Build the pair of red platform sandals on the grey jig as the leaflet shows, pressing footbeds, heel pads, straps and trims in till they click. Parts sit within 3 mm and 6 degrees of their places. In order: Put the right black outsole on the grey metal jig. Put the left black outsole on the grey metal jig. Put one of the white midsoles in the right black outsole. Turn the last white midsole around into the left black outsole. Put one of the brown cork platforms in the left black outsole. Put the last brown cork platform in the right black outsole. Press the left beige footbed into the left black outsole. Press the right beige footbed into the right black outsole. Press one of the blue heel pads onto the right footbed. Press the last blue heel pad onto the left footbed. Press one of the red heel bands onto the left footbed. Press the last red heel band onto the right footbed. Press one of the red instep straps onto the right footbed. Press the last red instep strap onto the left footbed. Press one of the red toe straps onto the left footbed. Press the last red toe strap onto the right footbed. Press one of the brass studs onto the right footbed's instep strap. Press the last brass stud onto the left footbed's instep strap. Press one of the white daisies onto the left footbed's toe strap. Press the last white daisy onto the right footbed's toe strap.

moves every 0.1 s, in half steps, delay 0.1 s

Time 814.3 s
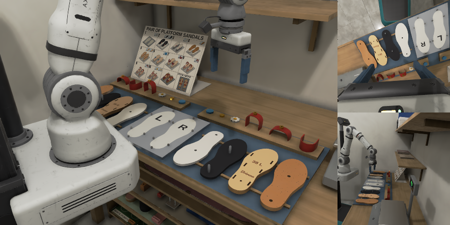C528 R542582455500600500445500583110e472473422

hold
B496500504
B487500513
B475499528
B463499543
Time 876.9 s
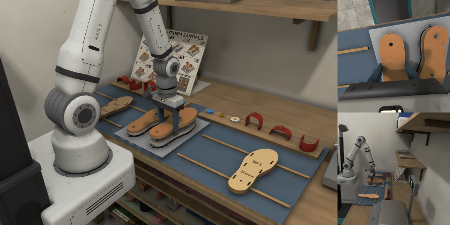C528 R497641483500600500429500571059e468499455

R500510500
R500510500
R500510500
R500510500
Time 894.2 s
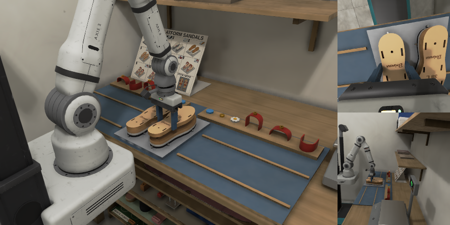C528 R496640483500600500429500571060e467498455

R502500500
hold
hold
R500502500
R498506500
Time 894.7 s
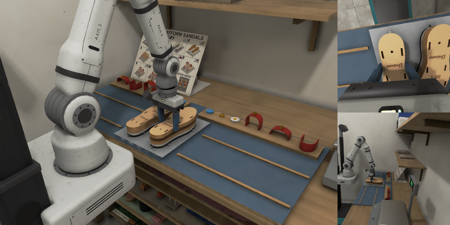C528 R497641483500600500429500570060e468499455

R498508500
R498510500
R500510500
R500510500
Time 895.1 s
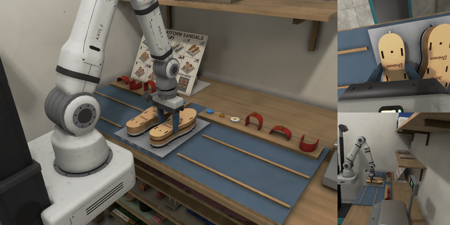C528 R497643483500600500429500570060e469499456

R500510500
R500510500
hold
hold
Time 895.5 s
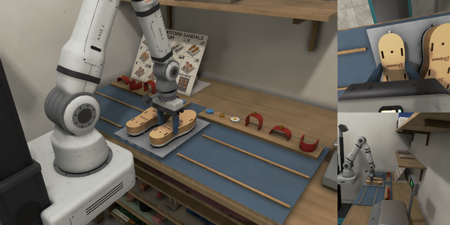C528 R497644483500600500429500570060e470500457

R500504500
R500500500500500500515
R500500500500500500511
hold
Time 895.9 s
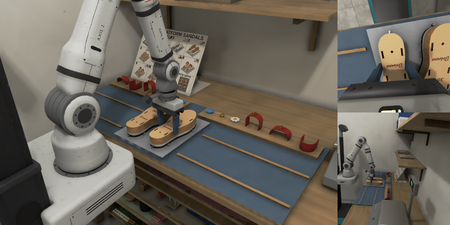C528 R497644483500600500429500571067e470500457

hold
R500498498
R500488500
R502476502
R512466512
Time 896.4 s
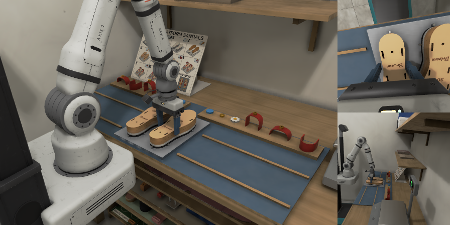C528 R497643483500600500429500570071e469500457

R526464526
R547476548500498500500
R561490566498496502471
R571500578
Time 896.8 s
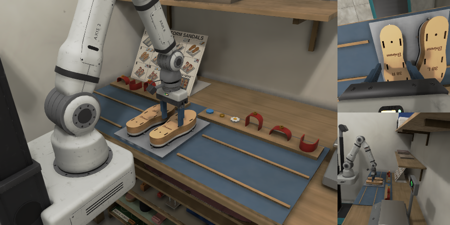C528 R502637488500600500429500570071e468499455

R577504580498498502500
R577504580500496500500
R577506580500496500500
R575514578
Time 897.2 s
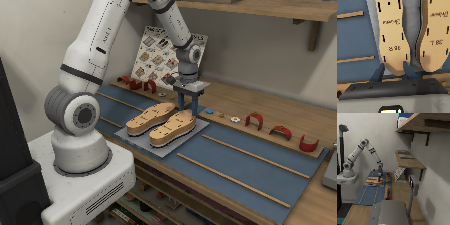C528 R518637505499600499427500568047e477506465

R574522576500498500500
R570532573500496500500
R563536566500496500500
R547530550
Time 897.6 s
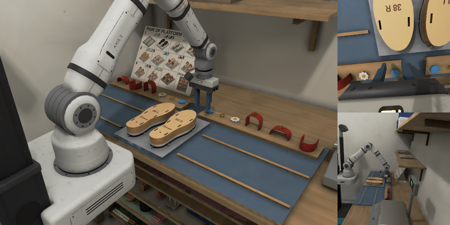C528 R534641520498600498426500567042e487519475

R531520533
R514508516
hold
hold
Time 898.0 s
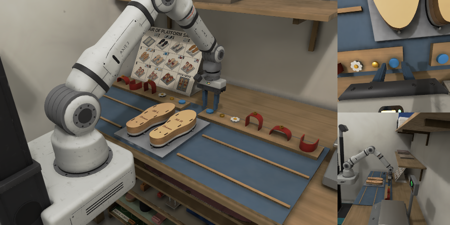C528 R541646528498600498425500566042e492527480

R500498498500500500500
hold
R500500500
hold
